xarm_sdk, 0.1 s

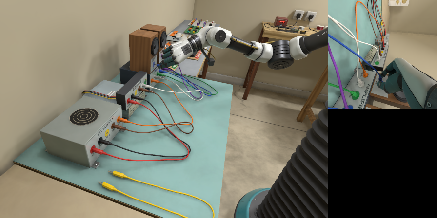R 621 -484 122, 71 -42 -57, 55 83 8, 0, tips 13 35 125, 17 57 126, 6 44 64, -11 42 57, -22 42 52. Base. Camera 806 275 464, -21 -78 -59, -97 22 6
arm.set_servo_cartesian([620.9, -484.3, 121.7, 172.5, 54.9, 140.2])
arm.set_gripper_position(2)
arm.move_thumb(12.9, 35.3, 124.6)
arm.move_index(16.6, 56.6, 126.4)
arm.move_middle(6.2, 44.4, 64.1)
arm.move_ring(-10.6, 42.3, 57.2)
arm.move_little(-21.9, 41.7, 52.1)
base.move(0.0, 0.0, 0.0)

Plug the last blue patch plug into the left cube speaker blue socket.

arm.set_servo_cartesian([623.9, -486.3, 121.5, 172.5, 54.6, 139.4])
arm.set_gripper_position(0)
arm.move_thumb(14.9, 45.2, 121.7)
arm.move_index(17.2, 47.1, 123.1)
arm.move_ring(-10.2, 42.9, 56.4)
arm.move_little(-21.5, 41.7, 52.2)
